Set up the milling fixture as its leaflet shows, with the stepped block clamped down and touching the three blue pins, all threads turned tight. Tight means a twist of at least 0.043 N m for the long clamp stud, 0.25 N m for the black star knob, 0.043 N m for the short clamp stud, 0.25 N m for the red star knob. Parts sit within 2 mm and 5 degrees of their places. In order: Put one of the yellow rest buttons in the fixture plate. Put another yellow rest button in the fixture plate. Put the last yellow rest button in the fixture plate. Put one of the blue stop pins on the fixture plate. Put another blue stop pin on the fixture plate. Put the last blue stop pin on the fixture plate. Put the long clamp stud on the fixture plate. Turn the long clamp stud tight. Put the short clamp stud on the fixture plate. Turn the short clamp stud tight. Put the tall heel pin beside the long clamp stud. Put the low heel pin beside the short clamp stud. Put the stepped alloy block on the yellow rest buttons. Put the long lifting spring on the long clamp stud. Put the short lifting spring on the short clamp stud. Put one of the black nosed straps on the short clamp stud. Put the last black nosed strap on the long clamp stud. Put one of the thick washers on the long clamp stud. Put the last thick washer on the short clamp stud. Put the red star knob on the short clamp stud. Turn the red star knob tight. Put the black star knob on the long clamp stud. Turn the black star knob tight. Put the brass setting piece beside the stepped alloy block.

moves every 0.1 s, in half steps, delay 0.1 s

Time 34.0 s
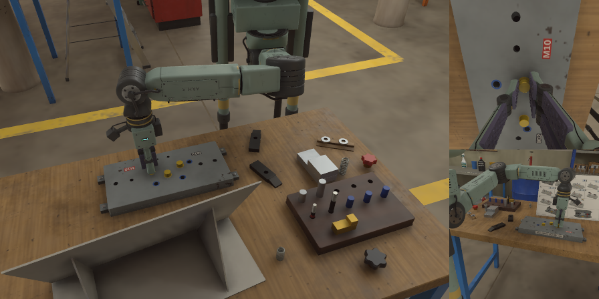C540 R444670433500600500469500595016e533613450

hold
hold
R500502500500500500514
hold
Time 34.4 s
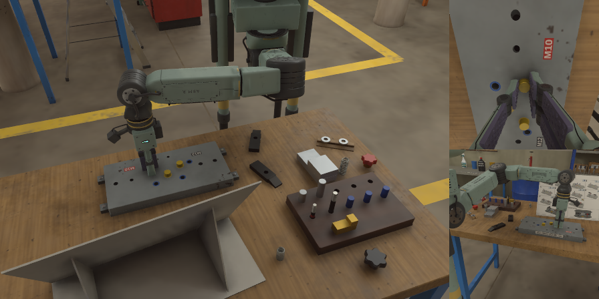C540 R444671433500600500469500595016e533614449

hold
hold
hold
hold
R502488499
